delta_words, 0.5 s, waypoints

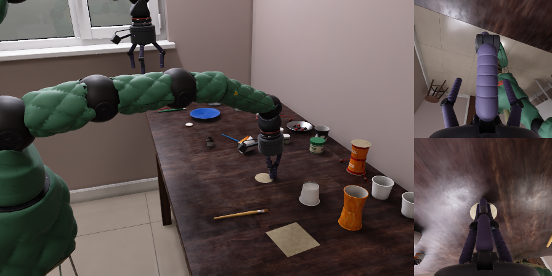R 207 609 1002, 10 100 -1, 46 -5 -89, 2. L -214 276 1155, 0 100 0, 86 0 -50, 102. Camera 624, -1 42 91, 100 3 0

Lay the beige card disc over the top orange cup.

R left 18 down 7 away 1 tipaway 0 close 2 L right 0 tipaway 0
